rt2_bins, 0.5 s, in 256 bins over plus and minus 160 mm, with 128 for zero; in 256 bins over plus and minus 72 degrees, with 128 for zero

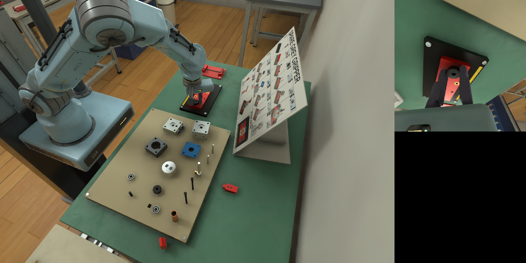R 440 280 17, 0 1 -100, -84 -55 0, 23. Base. Camera 712 -303 602, -26 58 -77, 92 38 -2

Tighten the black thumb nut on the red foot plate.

0 128 136 128 128 128 29 255 128 128 128
